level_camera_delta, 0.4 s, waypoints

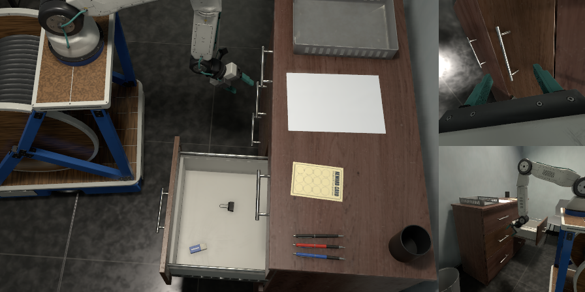R 98 1583 990, 69 72 -5, 72 -69 -4, 80. Camera 2155, 1 91 42, 100 -1 0

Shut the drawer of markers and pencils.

done
